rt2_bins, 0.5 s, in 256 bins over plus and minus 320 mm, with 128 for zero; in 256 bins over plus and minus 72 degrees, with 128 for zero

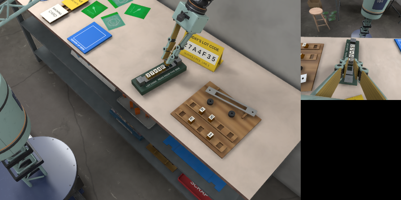R 755 -312 929, -53 7 -85, 13 99 0, 21. Base. Camera 67 -990 1986, 37 44 -82, 74 -67 -3

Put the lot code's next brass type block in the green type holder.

0 128 128 123 128 128 128 232 128 128 128
